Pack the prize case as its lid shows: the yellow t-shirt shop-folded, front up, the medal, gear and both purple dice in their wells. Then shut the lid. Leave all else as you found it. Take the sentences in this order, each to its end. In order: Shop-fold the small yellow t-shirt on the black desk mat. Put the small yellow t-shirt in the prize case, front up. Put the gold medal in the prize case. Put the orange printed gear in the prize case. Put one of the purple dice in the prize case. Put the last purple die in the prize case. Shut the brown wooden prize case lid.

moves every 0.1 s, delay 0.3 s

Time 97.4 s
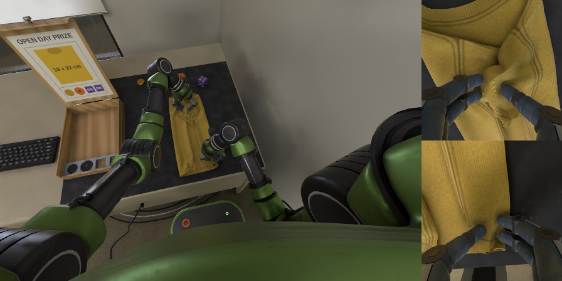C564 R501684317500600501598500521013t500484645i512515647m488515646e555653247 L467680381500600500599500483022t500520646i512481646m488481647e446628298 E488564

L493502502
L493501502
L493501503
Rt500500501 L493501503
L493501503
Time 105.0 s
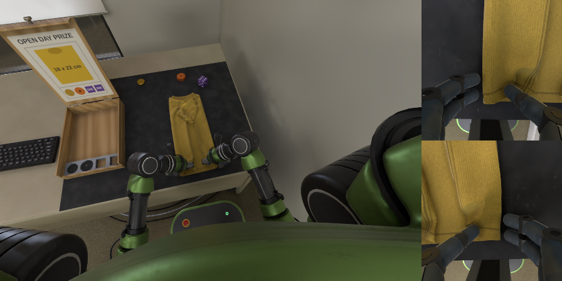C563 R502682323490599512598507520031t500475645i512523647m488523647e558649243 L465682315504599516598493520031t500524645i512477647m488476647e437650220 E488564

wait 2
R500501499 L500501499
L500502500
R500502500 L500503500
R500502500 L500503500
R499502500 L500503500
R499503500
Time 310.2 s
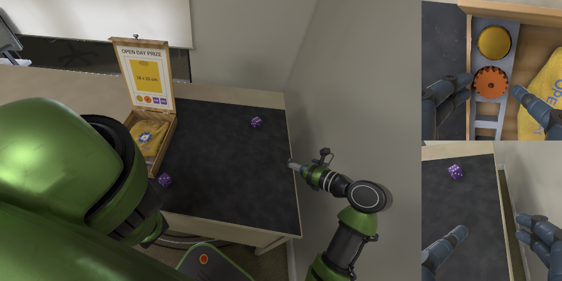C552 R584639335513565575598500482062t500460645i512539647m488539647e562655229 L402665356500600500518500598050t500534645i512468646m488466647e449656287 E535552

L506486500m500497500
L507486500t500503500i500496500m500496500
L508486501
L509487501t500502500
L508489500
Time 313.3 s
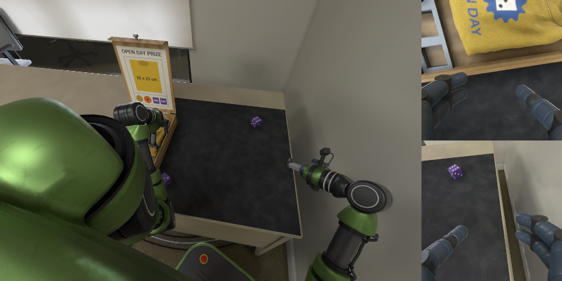C552 R584639335514565575598500482062t500460645i512539647m488539647e562655229 L448649374501600509540491591062t500540645i512461646m488460647e456656293 E535552

L561498527500510501500
L561498527500509500500
L561498527500509500500
L561498527500509500500
L560499526500509500500
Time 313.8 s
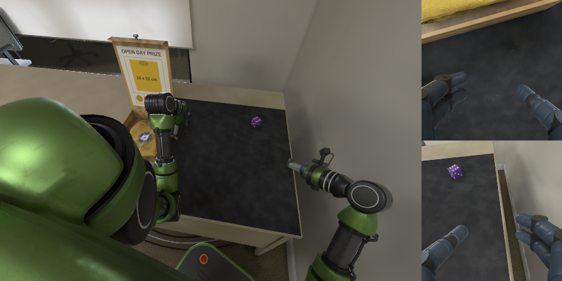C552 R584639335514565575598500482062t500460645i512539647m488539647e562655229 L473649386501600508553493585062t500540645i512461646m488460647e462653303 E535552

L560499525500509500500
L559499524499509501500
L558499523499509501500
L558500522499509500500
L558501522499509500500
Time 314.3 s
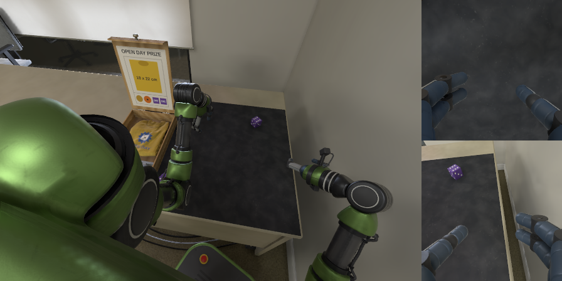C552 R583639335514565575598500482062t500460645i512539647m488539647e561655229 L494649395501600507562494579062t500540645i512461646m488460647e468650311 E535552

L558503522499509500500
L557504521499509500500
L557506521499508500500
L557506520499508500500
L557507520499508500500
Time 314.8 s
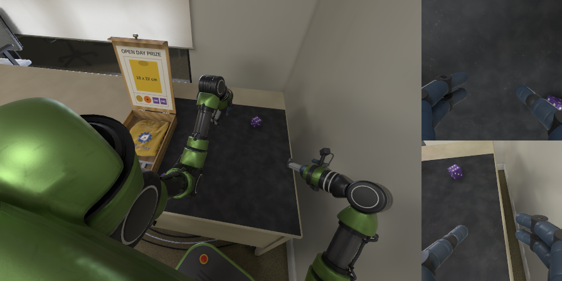C552 R583639334514565575598500482062t500460645i512539647m488539647e561655229 L516650404501600504570496571062t500540645i512461646m488460647e478644321 E535552

L557508520499508500500
L554508519499508500500
L551508518499508500500
L547508515499507500500
L542507513499506500500
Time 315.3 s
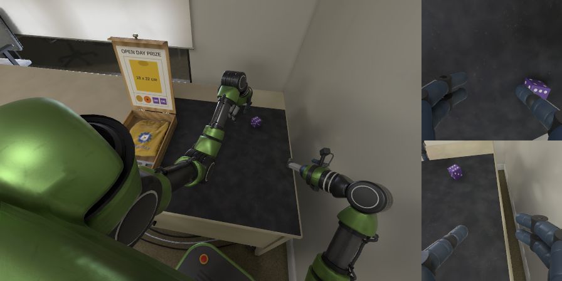C552 R583639334514565575598500482062t500460645i512539647m488539647e561655228 L538653412500600502578499563062t500540645i512461646m488461647e488635329 E535552

L536506511500506500500
L530505510500505500500
L524504507500504499500
L519503506
hold
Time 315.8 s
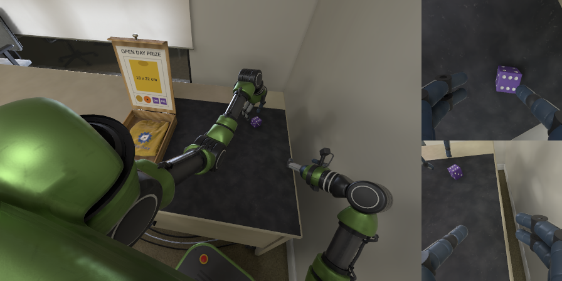C552 R583639334513565575598500482062t500460645i512539647m488539647e561655228 L554656418500600500583500556062t500540645i512461646m488461647e497625335 E535552

L506500501500501500500
hold
hold
L500499499
hold
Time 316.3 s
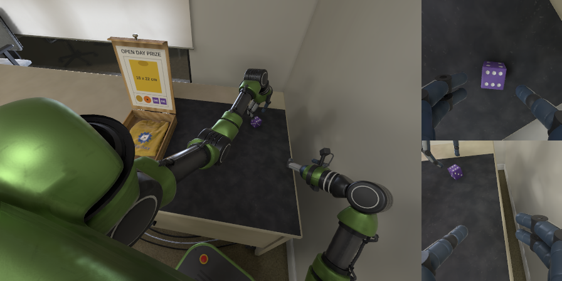C552 R583639334513565575598500482062t500460645i512539647m488539647e561655228 L560657420500600500585500553062t500540645i512461646m488461647e501619338 E535552

hold
L500500499
L500502499t500499500
L501505499i500501500m500501500
L501507500
L501509500t500496500i500503500m500503500
L501510500t500499500i500502500m500502500
L501511499t500496500i500503500m500503500
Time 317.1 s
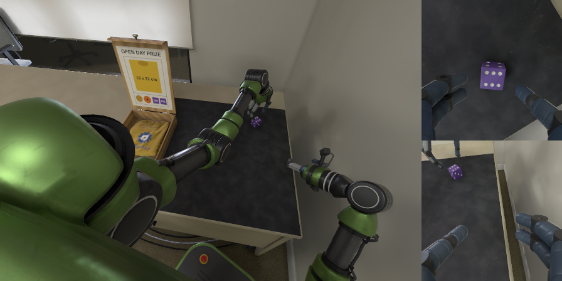C552 R583639334513565575598500482062t500460645i512539647m488539647e561655228 L561658420500600500585500553062t500540645i512461646m488461647e501619338 E535552

L501512499501500499500t500499500i500501500m500501500
L500511499t500501500
L500511499t500501500m500501500
L500511499
L500511499500500500500t500499500i500501500
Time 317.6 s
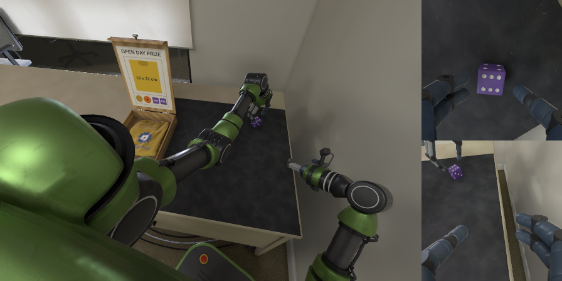C552 R583639334513565575598500482062t500460645i512539647m488539647e561655228 L561663420500600500585500553056t500537645i512463646m488463647e501619338 E535552

L500510499
L499508499
L499506499
L499505499
hold
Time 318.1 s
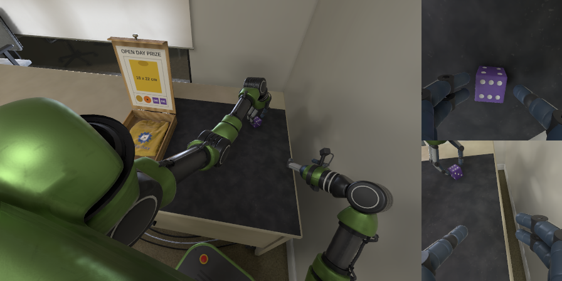C552 R583639334513565575598500482062t500460645i512539647m488539647e561655228 L562667420500600500585500553056t500537645i512464646m488464647e501620337 E535552

hold
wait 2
Lt500496500i500504500m500504500
Lt500488500i500512500m500512500
Lt500488500m500512500
Lt500499500i500501500m500501500
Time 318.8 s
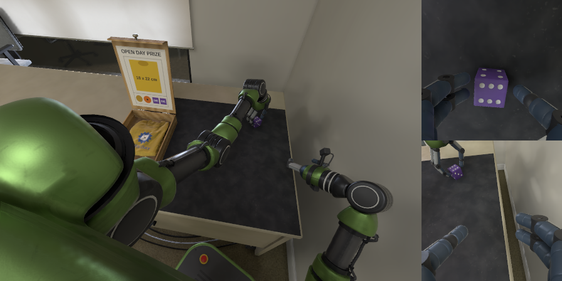C552 R583639334513565575598500482062t500460645i512539647m488539647e561655228 L561669420500600500585500553056t500537645i512464646m488464647e501621337 E535552

Lt500496499i500503499m500503499
Lt500491497i500506498m500506498
Lt500485496i500512497m500512497
hold
Lt500489497
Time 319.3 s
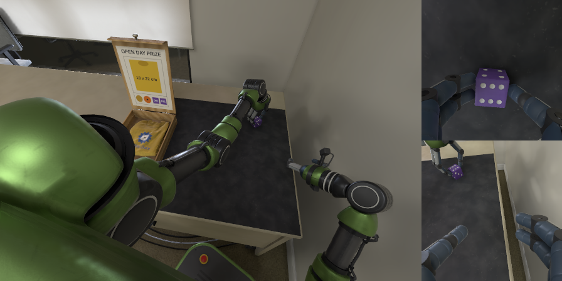C552 R583639334513565575598500482062t500460645i512539647m488539647e561655228 L561669420500600500585500553038t500528645i512472646m488472646e501621337 E535552

Li500510498
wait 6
L500497499
L499495498
L499492498
L498490497
L498488497
L498487497
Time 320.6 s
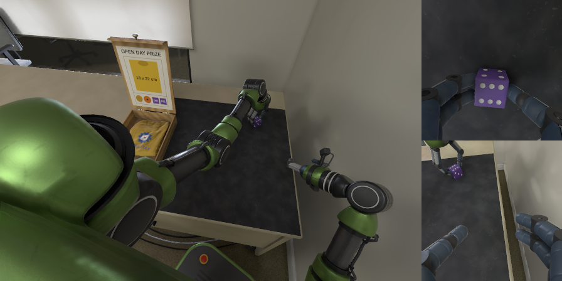C552 R583639334513565575598500482062t500460645i512539647m488539647e561655228 L561668420500600500585500553035t500526645i512474646m488473646e501621337 E535552

L498487498
L497487498
L498488498500500501500
L498490498
hold
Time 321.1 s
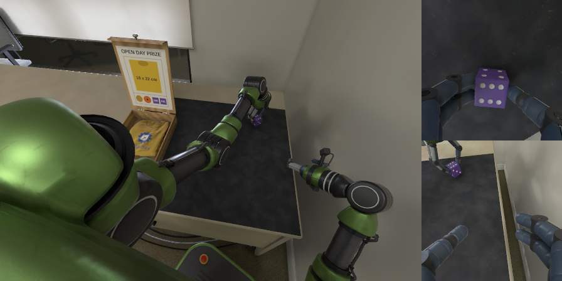C552 R583639334513565575598500482062t500460645i512539647m488539647e561655228 L561664419500600500585500553035t500526645i512474646m488473646e500621337 E535552

hold
hold
hold
L498496498
L496493497
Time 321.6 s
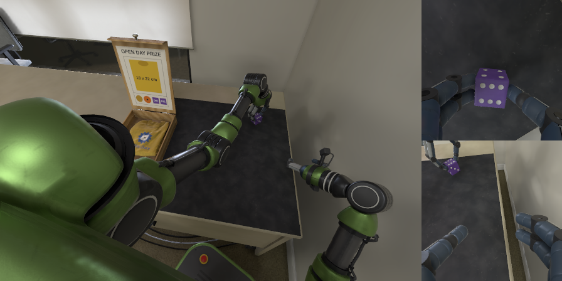C552 R583639334513565575598500482062t500460645i512539647m488539647e561655228 L560662419500600500585500553035t500526645i512474646m488473646e501621337 E535552

L493489495500499499500
L490486494500498499500
L487483493
L484481492500497500500
L479481490500497500500
L475482488500496500500
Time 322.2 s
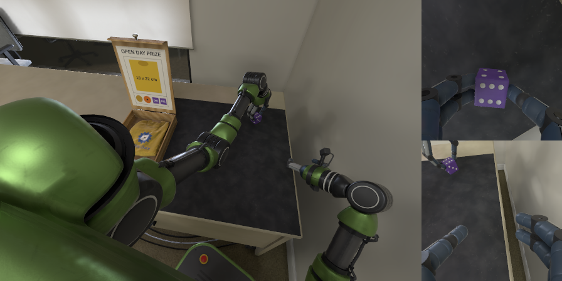C552 R583639334513565575598500482062t500460645i512539647m488539647e561655228 L559659418500600500585500553035t500526645i512474646m488473646e500622336 E535552

L468484486500495500500
L463486484501493500500
L457488482501493500500
L452490481501492499500
L447491480501492499500
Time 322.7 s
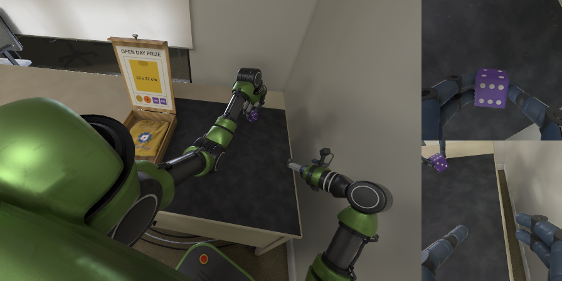C552 R583639334513565575598500482062t500460645i512539647m488539647e561655228 L551653415501600501582499557035t500526645i512474646m488473646e496627334 E535552

L444492480502492500500
L442492479502492500500
L440493478502492500500
L440494477501492500500
L439495476501492500500
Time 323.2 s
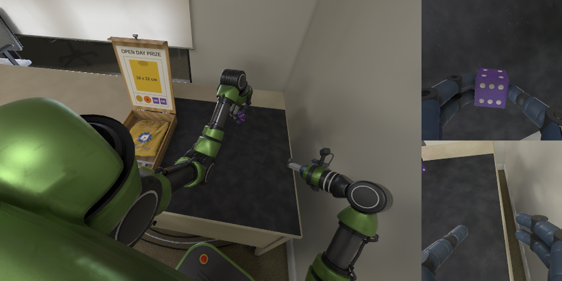C552 R583639334513565575598500482062t500460645i512539647m488539647e561655228 L533649408502600503576497565035t500526645i512474646m488473646e487637327 E535552

L440496476501492500500
L441497475502492500500
L443498475502491500500
L444499474501491500500
L445499473501491499500
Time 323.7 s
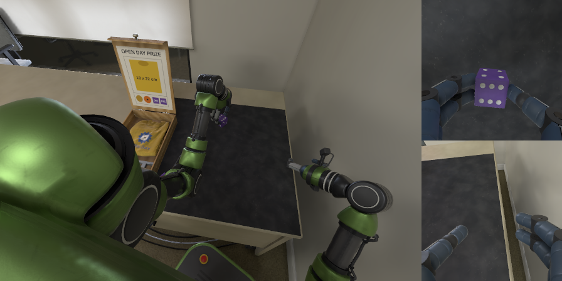C552 R583639334513565575598500482062t500460645i512539647m488539647e561655228 L510647400502600505569495573035t500526645i512474646m488473646e476645319 E535552

L445499471501491499500
L445499470501490499500
L445499468501490499500
L444500467500490499500
L444500466500490500500
